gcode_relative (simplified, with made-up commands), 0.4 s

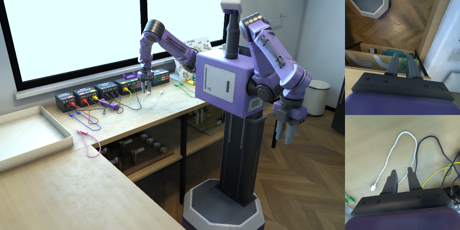R 179 -550 87, 0 -2 -100, 99 -15 0, 29. L 330 486 276, 0 0 -100, 0 100 0, 24. Base. Camera 1181 923 801, -57 -69 -45, -77 64 0

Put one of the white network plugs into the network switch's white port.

T1 G91 G1 X-38.4 Y-49.3 Z4.1 A-0.7 B0.2 C-28.3 S29.2
